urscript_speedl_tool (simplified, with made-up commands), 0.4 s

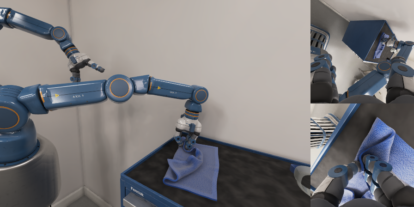R 133 309 635, -18 98 -2, 97 18 13, 1, tips 0 -13 116, 15 10 120, -15 10 120. L -315 44 756, 56 82 -11, 83 -56 3, 115, tips 0 72 116, 15 -71 117, -15 -71 117. Camera 1305, 0 21 98, 100 -2 0

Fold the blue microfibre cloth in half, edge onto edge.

right: speedl(in_tool([-0.001, 0.014, -0.064, -0.14, 0.02, -0.01]), a=5)
right: rq_move(255)
right: set_thumb([0.000, 0.015, 0.000])
right: set_index([0.000, -0.003, -0.002])
right: set_middle([0.000, -0.003, -0.002])
left: speedl(in_tool([0.000, 0.000, 0.000, 0.00, 0.00, 0.00]), a=5)
left: rq_move(0)
left: set_thumb([0.000, 0.000, 0.000])
left: set_index([0.000, 0.000, 0.000])
left: set_middle([0.000, 0.000, 0.000])
